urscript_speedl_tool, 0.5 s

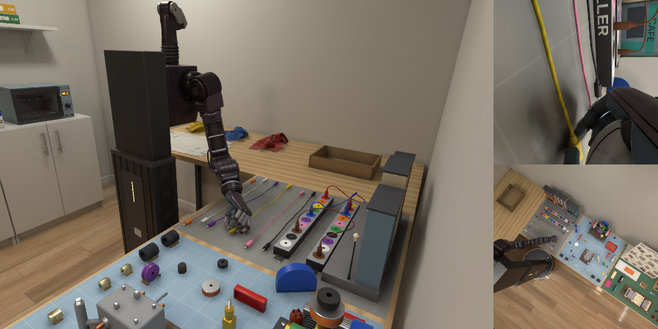R -26 487 744, -36 74 -57, 85 0 -53, 2, tips 14 28 90, 15 49 91, 6 37 55, -8 34 49, -18 34 45. Base. Camera 490, 1 35 94, 100 -3 0

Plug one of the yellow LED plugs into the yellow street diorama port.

speedl(in_tool([-0.019, -0.001, -0.022, 0.00, 0.00, 0.00]), a=5)
rq_move(254)
set_thumb([0.000, -0.010, 0.006])
set_index([-0.002, 0.008, 0.007])
set_middle([0.000, 0.002, -0.005])
set_ring([0.000, 0.002, -0.004])
set_little([0.000, 0.002, -0.002])
set_base([0.000, 0.000, 0.000])
